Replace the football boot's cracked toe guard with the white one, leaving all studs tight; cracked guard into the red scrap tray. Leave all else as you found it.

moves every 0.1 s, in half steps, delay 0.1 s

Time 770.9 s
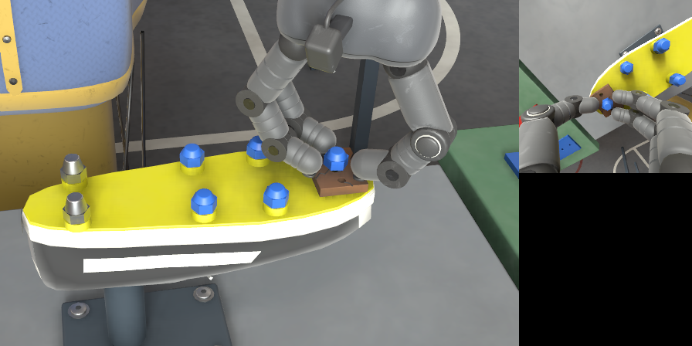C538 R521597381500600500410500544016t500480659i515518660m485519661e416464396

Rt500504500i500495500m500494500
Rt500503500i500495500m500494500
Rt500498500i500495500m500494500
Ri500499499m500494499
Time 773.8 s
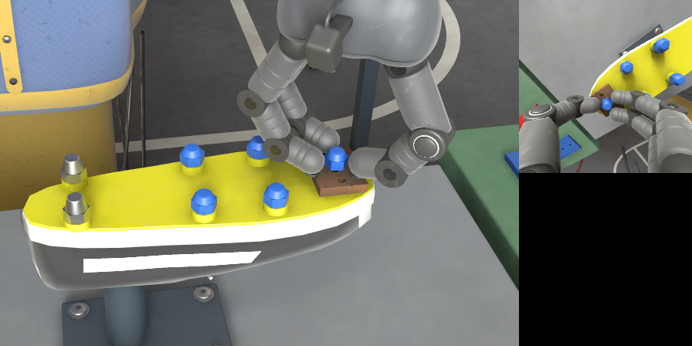C538 R521597381500600500410500544013t500482658i515517660m485517660e416464396

Rt500503500i500495500m500495500
Rt500503500i500495500m500495500
Rt500499500i500495500m500494500
Ri500501500m500494499
Rt500501499i500499499m500499498
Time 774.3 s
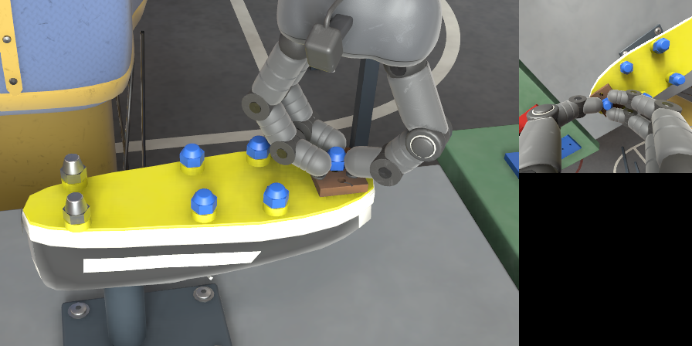C538 R521597381500600500410500544005t500484659i515511660m485511661e416464396

Rt500504498i500498499m500499498
Rt500506497i500496498m500498497
R500498503500498500500t500503499i500498499m500498499
Rt500499500i500500499m500499500
Rt500498500i500501500m500501500
Rt500496500i500503500m500502500
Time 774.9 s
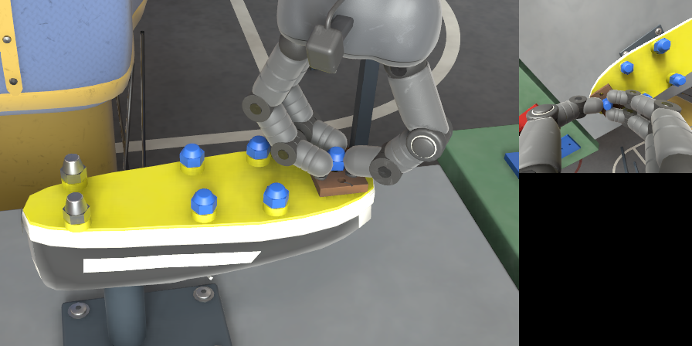C538 R521597381500600500410500544005t500484658i515512660m485512661e416464396

Rt500496500i500504500m500504500
Rt500495500i500505500m500505500
Ri500508500m500508500
Ri500505500
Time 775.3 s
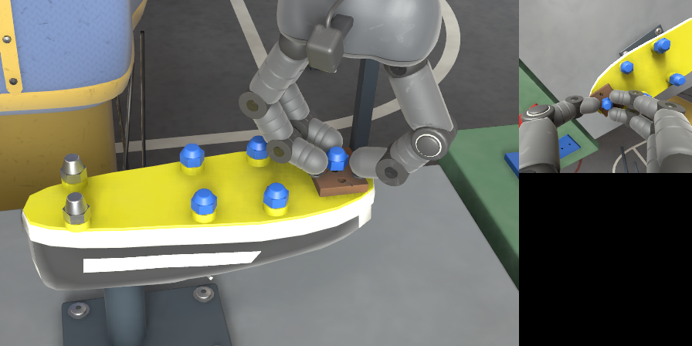C538 R521597381500600501410500544014t500479658i515516660m485516660e416464396

Rm500504500
hold
Rt500500501
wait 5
R500498500
R500498500497502500500t500505500i500496501m500495500
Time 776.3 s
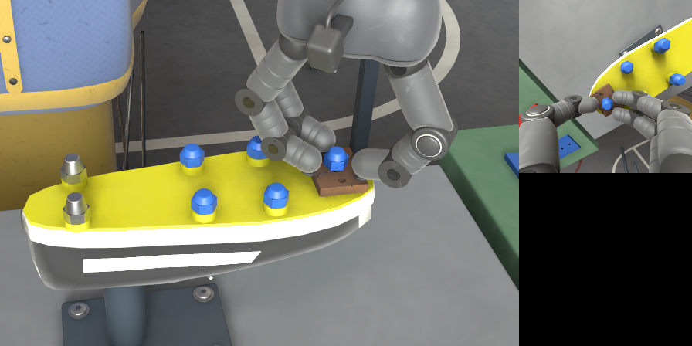C538 R521597381500600500410500544020t500478659i515520660m485521660e416464396

hold
R500498503500502500500t500505500i500495500m500494500
Rt500504500i500494500m500494500
R499498502t500503500i500494500m500494500
